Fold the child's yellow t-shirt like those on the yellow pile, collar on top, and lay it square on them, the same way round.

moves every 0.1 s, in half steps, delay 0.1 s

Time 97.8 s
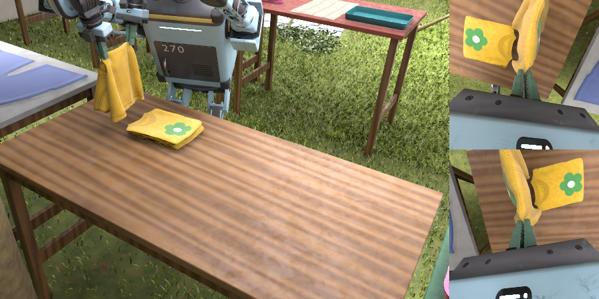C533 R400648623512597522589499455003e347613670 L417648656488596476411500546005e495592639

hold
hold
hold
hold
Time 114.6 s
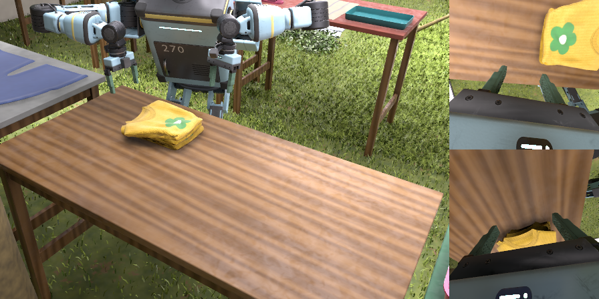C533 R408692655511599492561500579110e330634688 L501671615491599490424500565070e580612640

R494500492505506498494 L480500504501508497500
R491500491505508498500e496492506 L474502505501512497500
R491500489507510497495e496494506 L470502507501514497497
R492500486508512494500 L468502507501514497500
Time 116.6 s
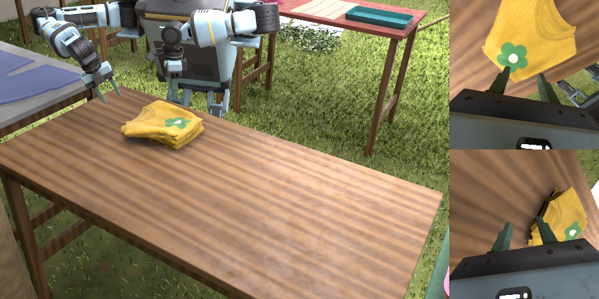C533 R398695637541591508588458523044e327640693 L457681624499600500488500599052e532612620

R496506482507524486492 L454520509499524498500
R496508482505524487500 L456520509500524500500
R496510482505526487493 L458522508500524500497e455514498
R500510480502526486500 L459522507500522500500e454512501
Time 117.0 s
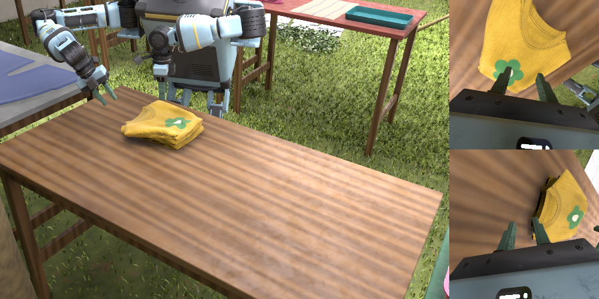C533 R398697633551586503586449505028e326642695 L447686626500600500507500600048e521615620

R503510481499524483492 L461524506500520500500e461516500
R507512482498524481500 L466528506500520500500e461520500
R508510479496526482494 L468530506500520500497
R509512481495524483500 L472530506500518500500
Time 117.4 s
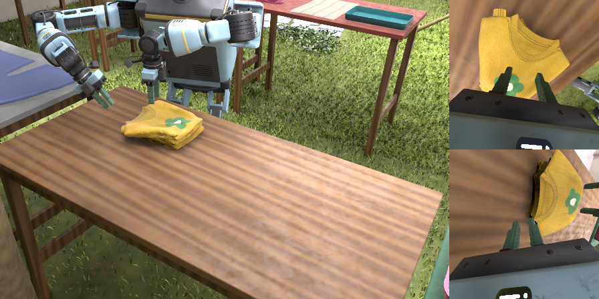C533 R398699629561579493578438489013e325645699 L439691628500600500522500597045e513619620

R507512482495522483496 L474530505500516500500
R508512483495522483500 L476530504500514500500
R508510483495522485500 L476528504500514500500
R507510486496518486500 L479524503500514500500
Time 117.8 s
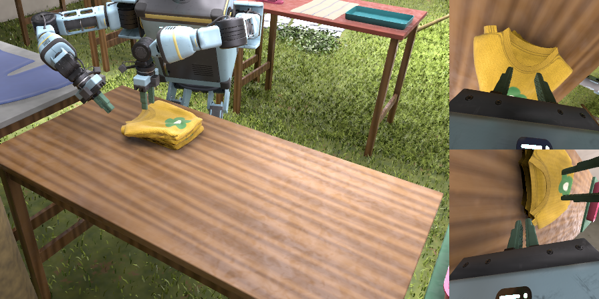C533 R400702625568570478566428479008e325649703 L433698629500600500534500594046e507624620

R506508489494516487492 L482524504500512500497
R507508490495516489500e498502510 L486520502499510503500
R505506491496514491500 L488516503499508503500
L492510501500504500500
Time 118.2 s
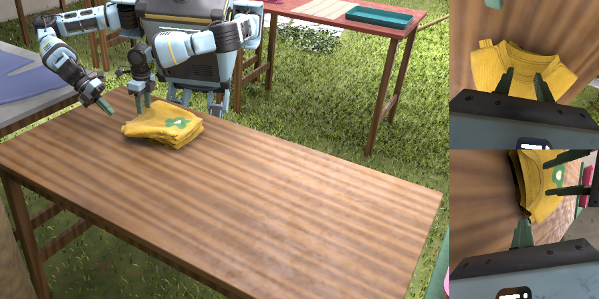C533 R401704622571562467557422474000e324650705 L429703629499600500542500591043e503627620

hold
R500500500 L500500500
hold
hold
hold
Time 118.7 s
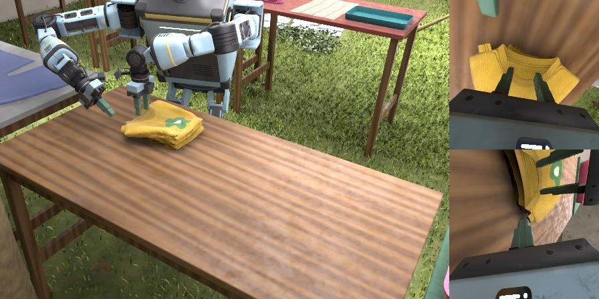C533 R402704622571561466555421474000e324650705 L429704630500600500543500590043e503627620

L500506500
L501516502
L499524503
L497526503
L499526503
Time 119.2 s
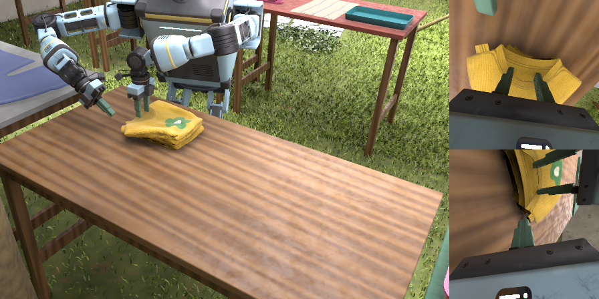C533 R402704622571561466556421474000e324650705 L428707630500600500543500590043e502630620

L499526503
L499522503
L500516504
L500512504
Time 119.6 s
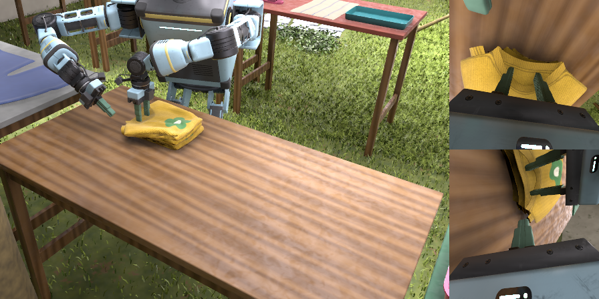C533 R402704622571561466556421474000e324650705 L428710630500600499543501590043e501631620

L499508503
L499506503
hold
L499504503
hold
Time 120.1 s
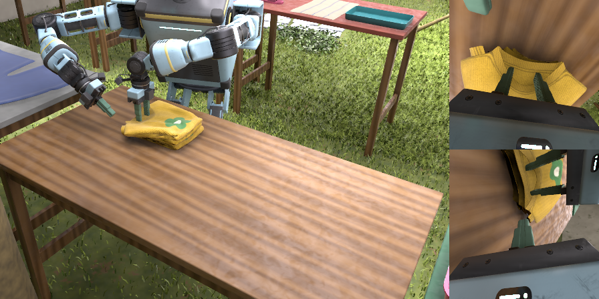C533 R402704622571561466556421474000e324650705 L428710630500600499543501590043e501631620

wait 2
L501506502500500500495
hold
L501504502
hold
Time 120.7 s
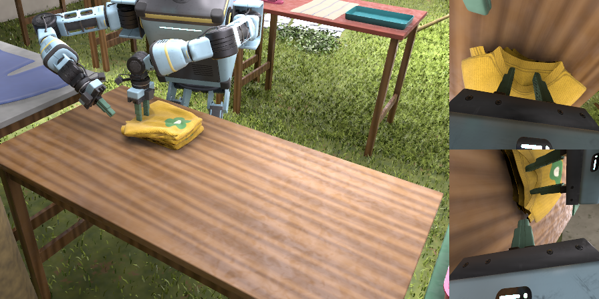C533 R402704622571561466556421474000e324650705 L428710630500600499543501590038e501631620

L501504502503500501495
L501506502
hold
L501504502
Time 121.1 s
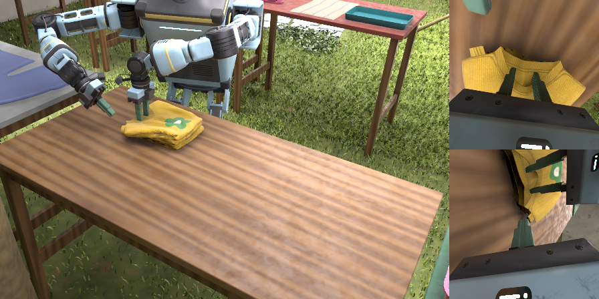C533 R402704622571561466556421474000e324650705 L428710630499600499543501590034e502631620

L501504502502500499496
L501506502
hold
hold
L501506502500500500495
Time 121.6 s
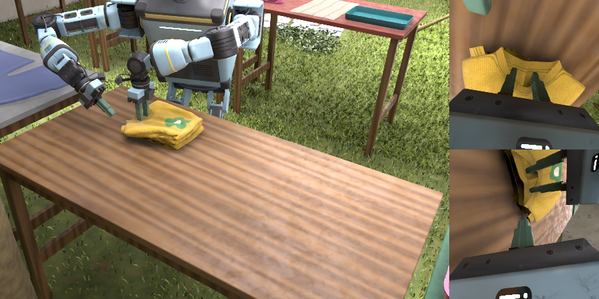C533 R402704622571561466556421474000e324650705 L428710630499600500543500590031e502631620

hold
L501504502
hold
L501506502502500499495
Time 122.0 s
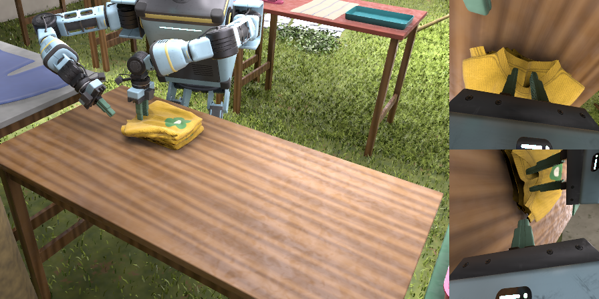C533 R402704622571561466556421474000e324650705 L428710630499600499543501590026e502631620

hold
hold
hold
L501504502500502500496
hold
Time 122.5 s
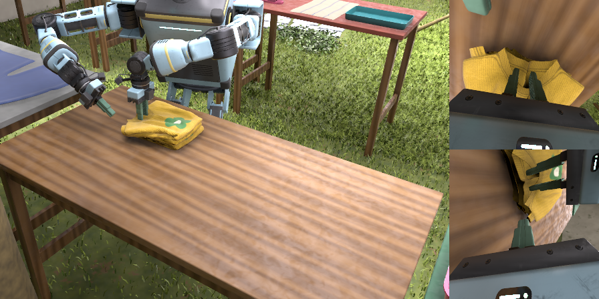C533 R402704622571561466556421474000e324650705 L428710630499600500543501590019e501631620

L500506500502500499500
hold
L500506500500500500495
L500504500500500500500
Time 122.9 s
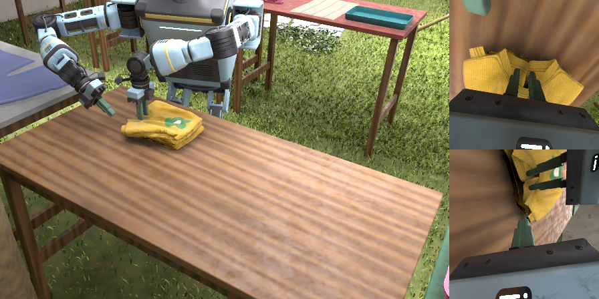C533 R402704622571561466556421474000e324650705 L428710630500600500543500590015e501631620

L503504501
hold
L500506500500500500496
hold
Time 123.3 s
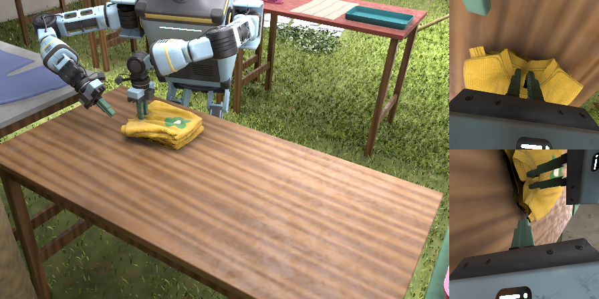C533 R402704622571561466556421474000e324650705 L428710630500600499543501590011e501631620

hold
hold
L503504501502500499494
L503504501502500499494
L500506500
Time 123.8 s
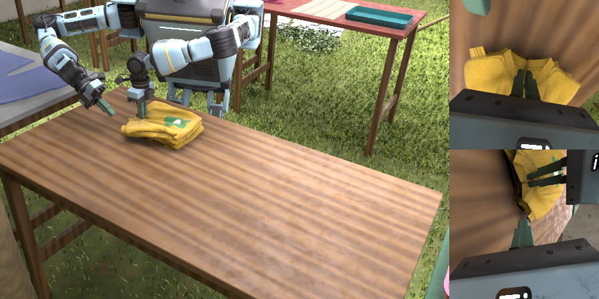C533 R402704622571561466556421474000e324650705 L428710631500600500543500590005e501631620

hold
hold
L502504499500500500490
hold
L502506499
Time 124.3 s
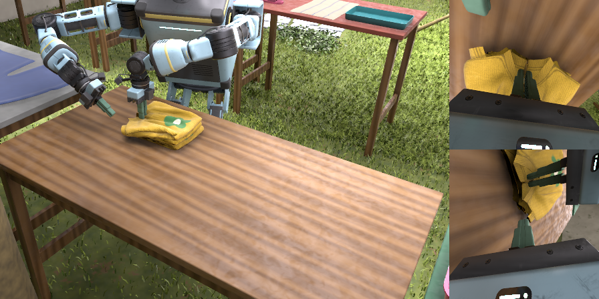C533 R402704622571561466556421474000e324650705 L428710631500600500543500590004e501631620

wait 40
L500498500
L503496501
L503492501
L502486499
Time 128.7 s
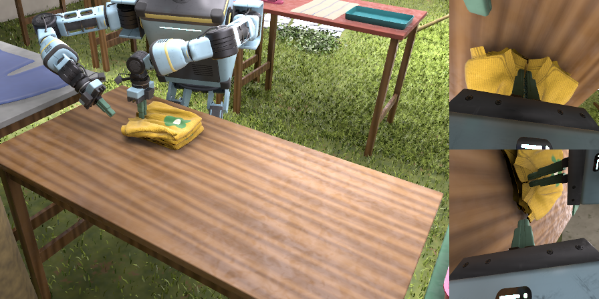C533 R402704622571561466556421474000e324650705 L428709631500600500543500590004e502631620

L502480499
L502476499502502499500
L502472499
L504472498
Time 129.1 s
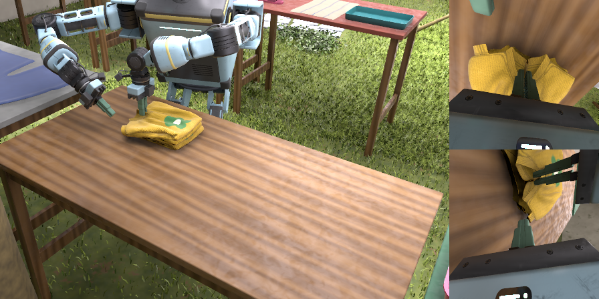C533 R402704622571561466556421474000e324650705 L429705630500600500543500590004e503628620

L505470498
L505470498
L505470498
L505472498
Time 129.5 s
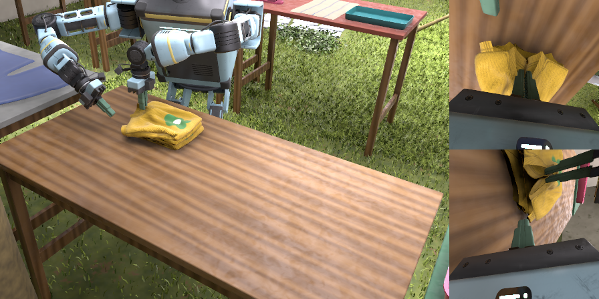C533 R402704622571561466556421474000e324650705 L430698630500600500543500590004e505625620

L507474497
L507476497
L507480497
L505484498
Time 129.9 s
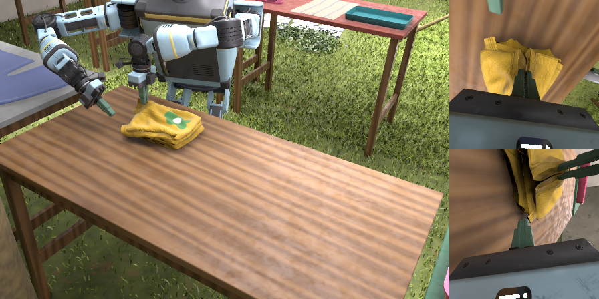C533 R402704622571561466555421474000e324650705 L431693629500600500543500590004e507622620

L504488498
L504490498
hold
hold
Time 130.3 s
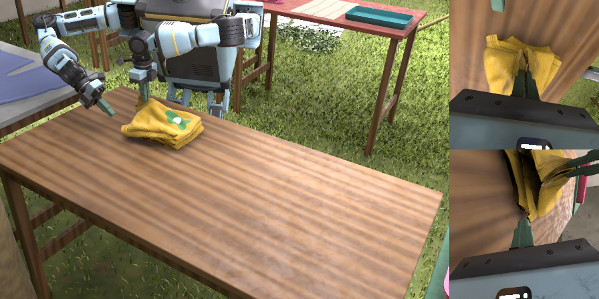C533 R402704622571561466555421474000e324650705 L432690629500600500543500590004e508621620

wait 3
L502498499
L502494499
L504490498
L507486497
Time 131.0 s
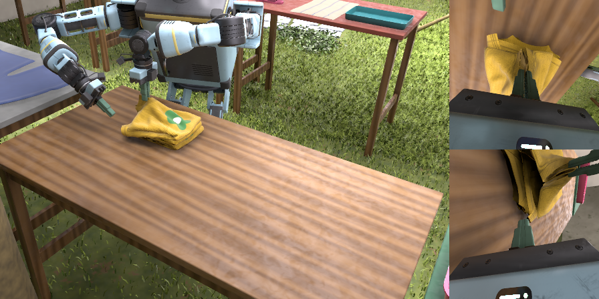C533 R402704622571561466556421474000e324650705 L433690629500600500543499590004e508621620

L510482498
L510480498
L510480498
L510478498
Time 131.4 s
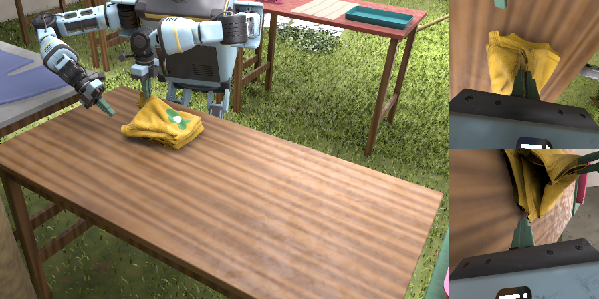C533 R402704622571561466556421474000e324650705 L435686628500600500543500590004e511618620

L510478498
L509480496
L509482496
L507484497498500501500
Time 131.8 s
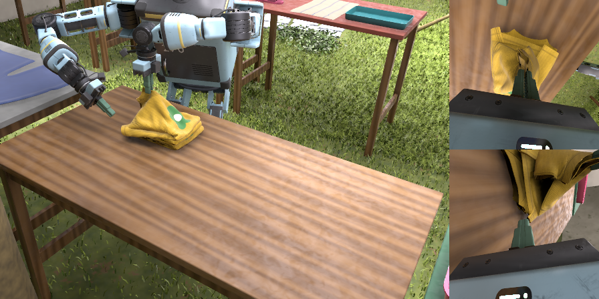C533 R402704622571561466555421474000e324650705 L437681627500600500543500590004e513616620

L505488498e508486503
L504492498
hold
hold
